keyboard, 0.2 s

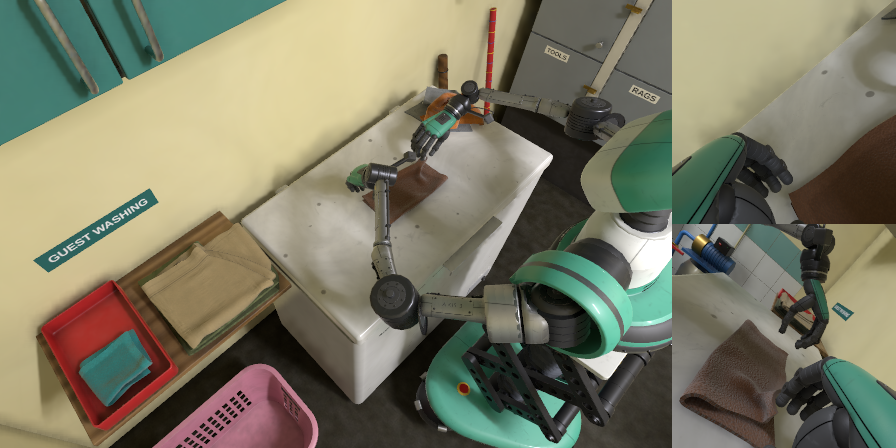R 248 1010 948, -31 93 -22, -72 -38 -58, 38, tips 15 21 125, 21 74 125, 4 74 125, -13 74 122, -28 76 110. L 60 998 795, 12 99 4, 52 -3 -85, 35, tips 14 -21 124, 21 -72 125, 4 -72 125, -12 -73 122, -28 -74 109. Base. Camera 1906, -3 83 56, 100 4 0

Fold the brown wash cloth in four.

R> d1 r3 i2 l1 z4 thumb 0 -1 0 index 0 1 0 middle 0 1 0 ring 0 1 0 little 0 1 0 L> a3 r9 s3 i1 e3 j1 z4 thumb 1 2 0 index 0 -1 0 middle 0 -2 0 ring 0 -2 0 little 0 -2 0
